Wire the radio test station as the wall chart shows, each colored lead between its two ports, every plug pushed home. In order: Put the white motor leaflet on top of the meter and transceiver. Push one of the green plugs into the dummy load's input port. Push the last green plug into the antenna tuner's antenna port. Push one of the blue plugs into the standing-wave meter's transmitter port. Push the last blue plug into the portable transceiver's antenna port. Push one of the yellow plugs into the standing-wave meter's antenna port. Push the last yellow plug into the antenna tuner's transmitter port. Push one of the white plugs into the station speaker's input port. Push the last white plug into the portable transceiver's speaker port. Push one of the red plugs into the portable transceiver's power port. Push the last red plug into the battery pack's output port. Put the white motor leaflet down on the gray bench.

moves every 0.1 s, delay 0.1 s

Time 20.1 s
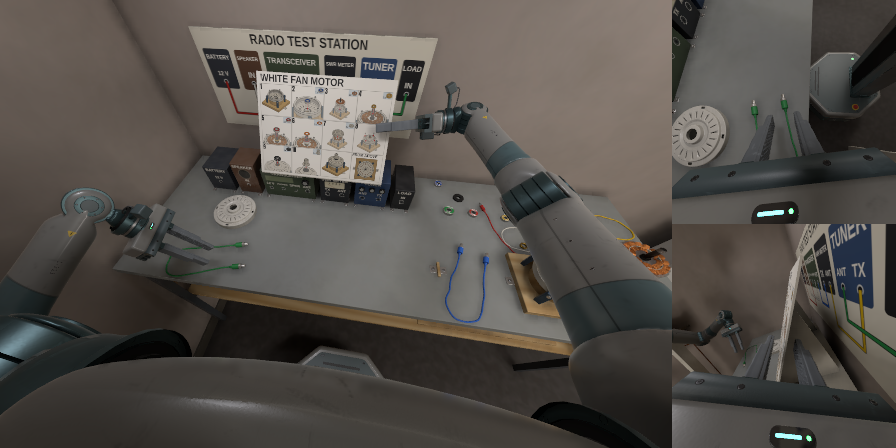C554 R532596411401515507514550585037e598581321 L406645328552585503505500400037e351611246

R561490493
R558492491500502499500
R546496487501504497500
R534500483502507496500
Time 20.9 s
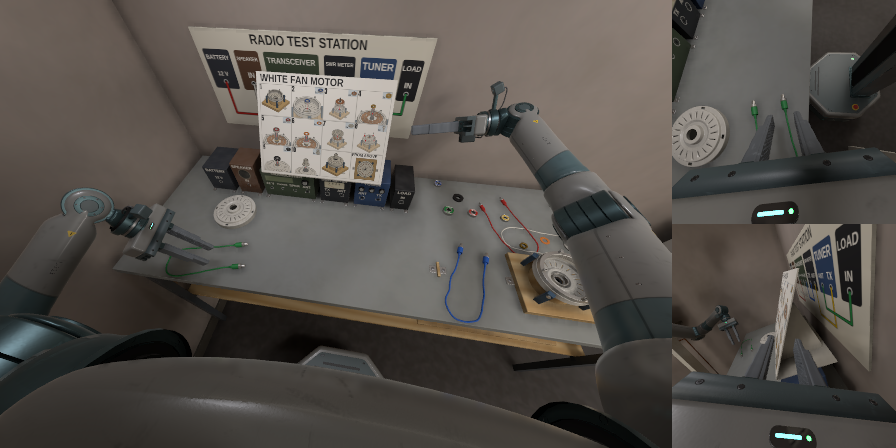C554 R556595404404522519527547584037e622584306 L406645328552585503505500400037e351611246

R526511465503518489500
R528513461502520488500
R530513458501522488500
R530514457500522488500
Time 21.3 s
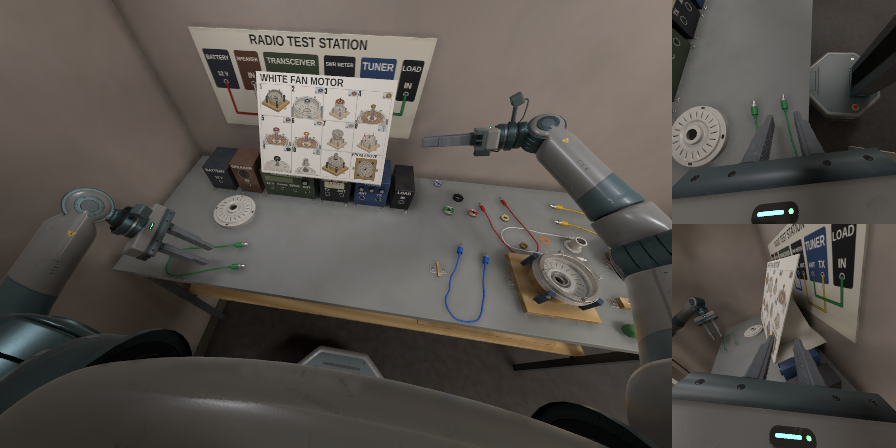C554 R565600393414533538550540577037e641585285 L406645328552585503505500400037e351611246

R530513457499522487500
R530514457498522487500
R530513457498522487500
R531513456497522488500
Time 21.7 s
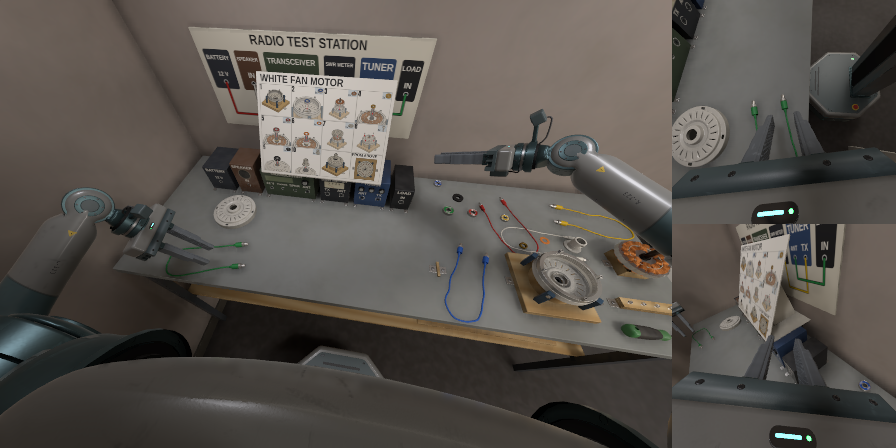C554 R574605381431545557572532561037e655576265 L406645328552585503505500400037e351611247

R531514456496522489500
R531515457494522489500
R531518457493523489500
R531520458493523489500
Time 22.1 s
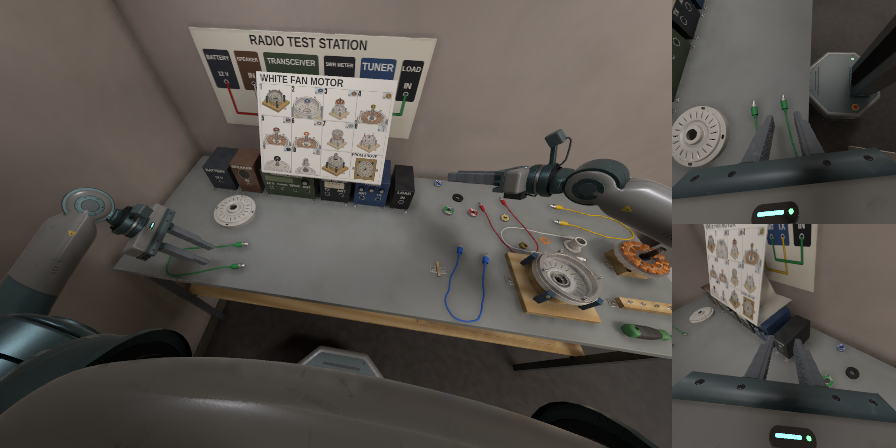C554 R584610368452556568588525541037e661568250 L406645328552586503505500400037e351611247

R532524458492524490500
R532526459492524491500
R533529459491524491500
R532533458490524492500
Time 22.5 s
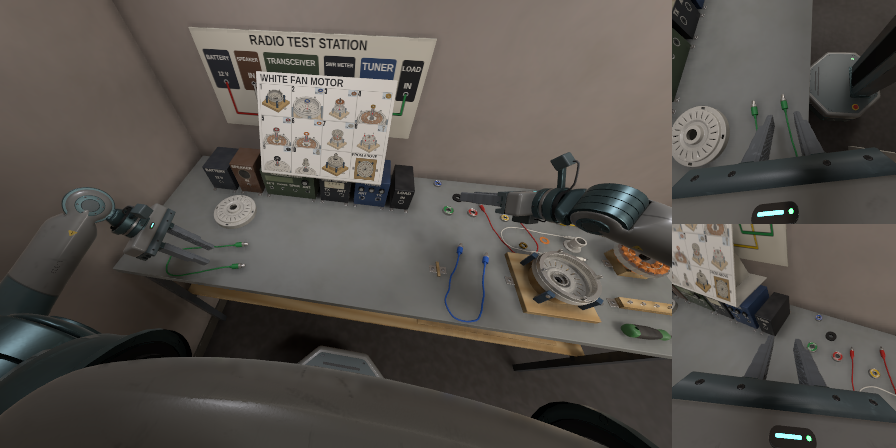C554 R593618355476566571597518516037e663567241 L406645328552586503505500400037e351611247

R532535457490524492500e501502489
R531537456489524493500e500504493
R530538456489524493500e500505497
R530538456488524494500e499507500
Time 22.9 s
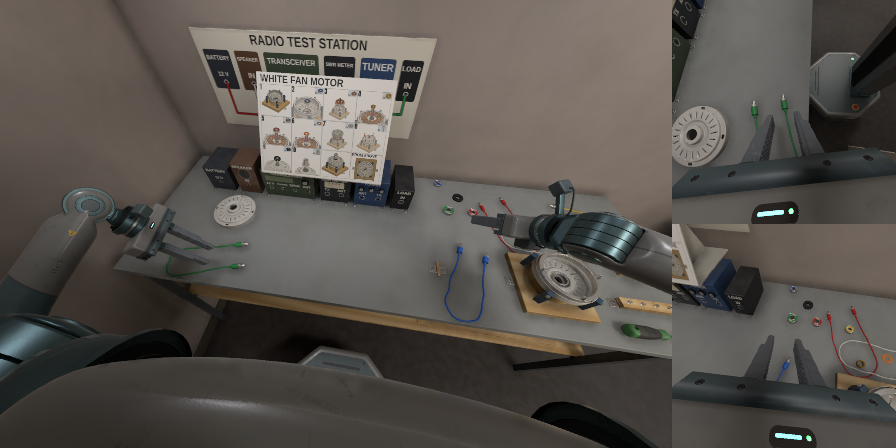C554 R603629342499575567599511490037e663568238 L406645328552586503505500400037e351611247

R529538455488524495500e498511500
R528537455488524496500e498511501
R525534459489522497500
R521529465490518498500
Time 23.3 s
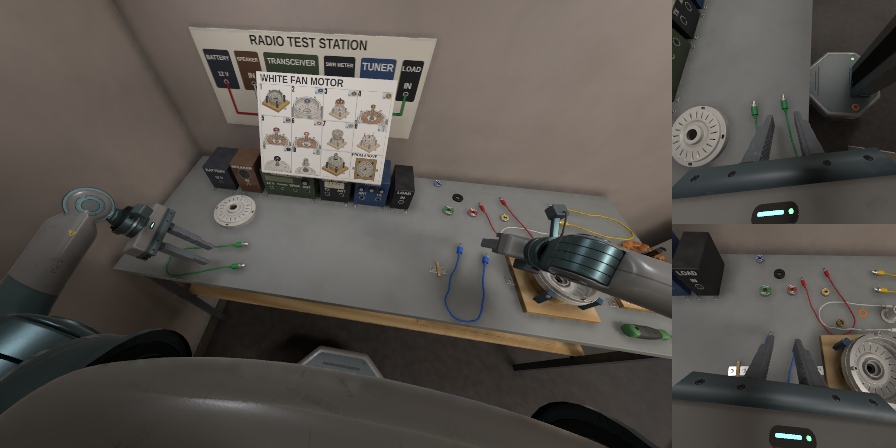C554 R611641329518582555593504464037e663570237 L406645328552586503505500400037e351611247

R515520475493513499500
R509512484495508499500
hold
hold
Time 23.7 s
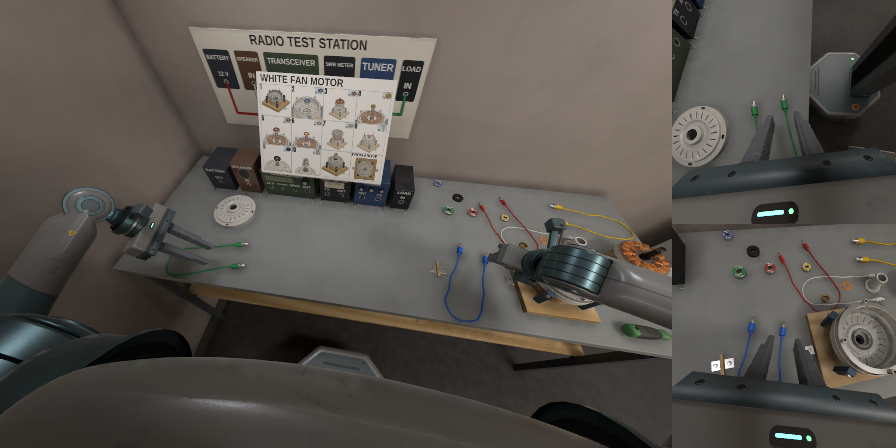C554 R615646323524585547589500454037e662572238 L406645328552586503505500400037e351611247

hold
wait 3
R499500500
R499501501
hold
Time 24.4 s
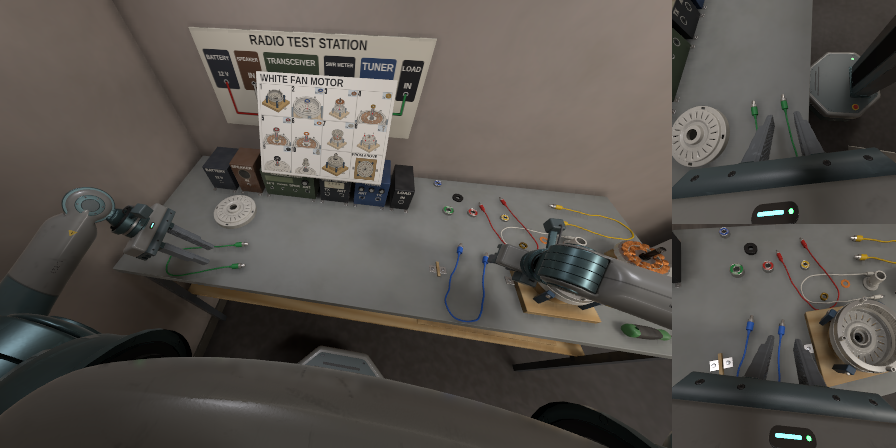C554 R615647323525585547589500454037e662572238 L406645328552586503505500400037e351611247

hold
hold
hold
L507506499500499500500
L516514500500498500500
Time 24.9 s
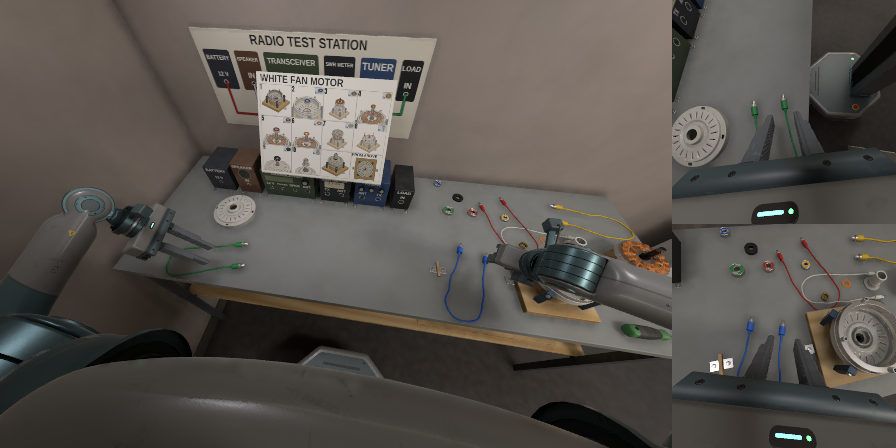C554 R615647323525585547589500454037e662572238 L406645328552586503506500400037e351611247

L526524500500497500500
L533531500500496500500
R500499499 L531536500
L526537500501497500500
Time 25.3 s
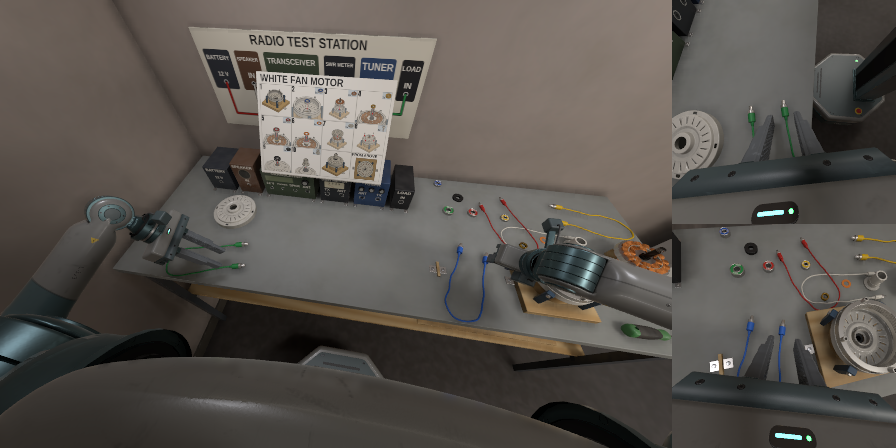C554 R615647323525585546589500454037e662572238 L415654328551586504509500400037e355616247

L516534499
L508528499
L503519499
hold
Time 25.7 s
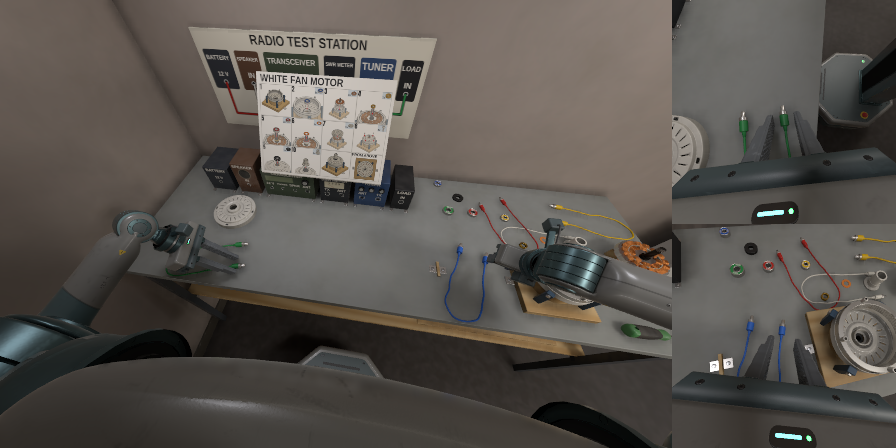C554 R615647323525585547589500454037e662572238 L419663329551586506511500401037e358621245

hold
hold
hold
L500499499500500500463
hold
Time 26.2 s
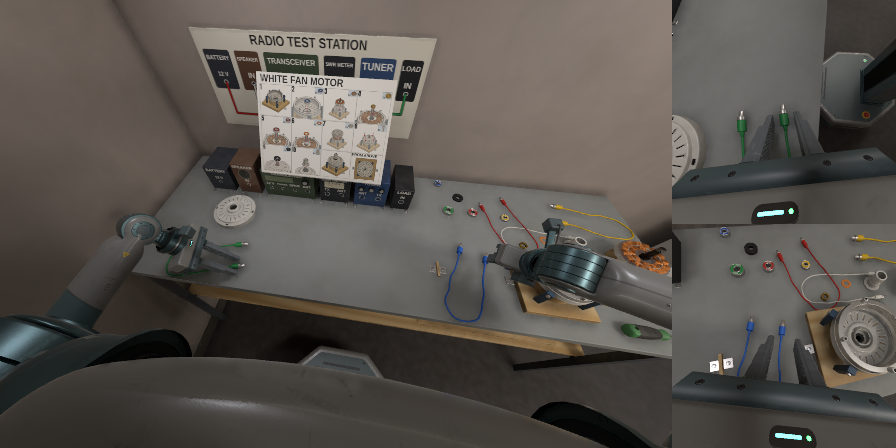C554 R615647323525585547589500454037e662572238 L419664329551586506511500401037e359621245

hold
hold
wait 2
L501488501500500499500e500500504
L503475504500499497500e498498509
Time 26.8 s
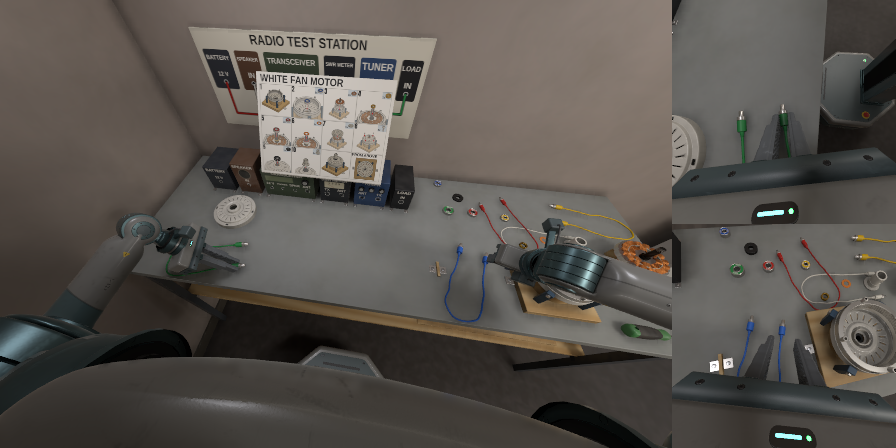C554 R615647323525585547589500454037e662572238 L419664329551586506511500401015e359621245

L506457511500497495500e496495517
L510445518501495494500e494492525
L515438526501493494500e495491535
L520436533501491494500e498492543
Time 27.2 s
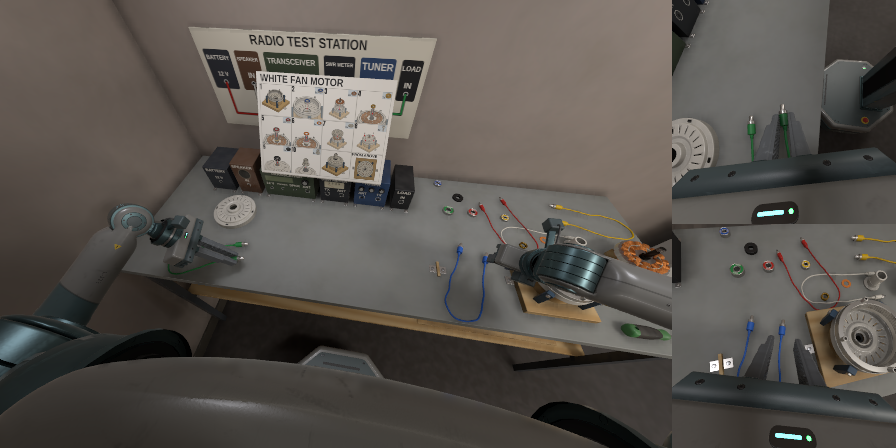C554 R615647323525585547589500454037e662572238 L421652332555583508514500401015e357619251

L524437539501488494500
L526438542501487495500
L527439543502486495500
L527438543502486495500
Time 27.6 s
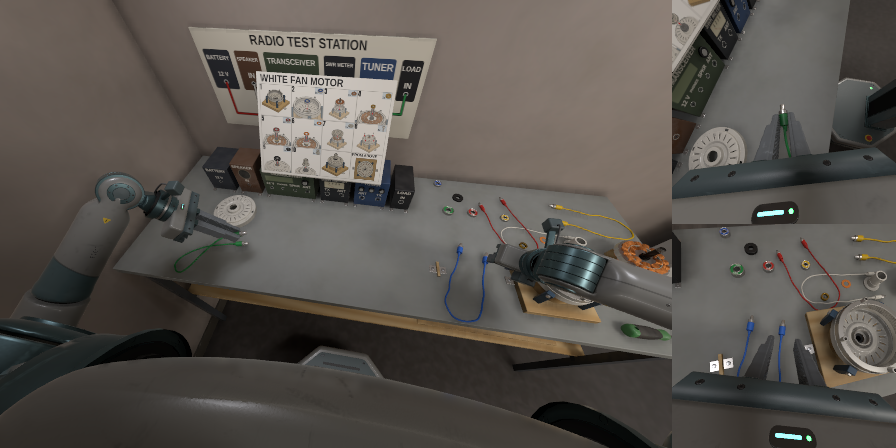C554 R615647323525585547589500454037e662572238 L428633344558580515526499403015e357616267

L525436541503485494500e509488554
L521434538503485494500e510485553
L516430533503484494500e508481549
L511427528503484494500e505476546
